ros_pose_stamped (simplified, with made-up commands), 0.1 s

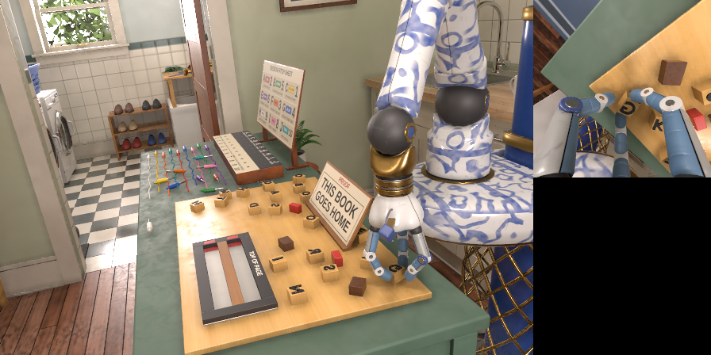R 325 258 37, -3 5 -100, 41 -91 -6, 26, tips 0 -18 145, 21 8 146, -21 8 146. Base. Camera 645 862 480, -16 -92 -35, -97 21 -11
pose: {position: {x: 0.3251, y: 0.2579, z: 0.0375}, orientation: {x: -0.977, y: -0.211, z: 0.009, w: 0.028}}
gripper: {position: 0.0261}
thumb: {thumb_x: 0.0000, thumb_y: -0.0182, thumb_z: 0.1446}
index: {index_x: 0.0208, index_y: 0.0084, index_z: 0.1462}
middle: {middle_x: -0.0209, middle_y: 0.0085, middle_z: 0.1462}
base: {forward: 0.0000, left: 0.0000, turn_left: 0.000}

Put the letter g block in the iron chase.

pose: {position: {x: 0.3253, y: 0.2571, z: 0.0428}, orientation: {x: -0.977, y: -0.211, z: 0.009, w: 0.028}}
gripper: {position: 0.0117}
thumb: {thumb_x: 0.0000, thumb_y: -0.0183, thumb_z: 0.1445}
index: {index_x: 0.0127, index_y: 0.0070, index_z: 0.1437}
middle: {middle_x: -0.0127, middle_y: 0.0070, middle_z: 0.1437}
base: {forward: -0.0001, left: -0.0001, turn_left: 0.000}
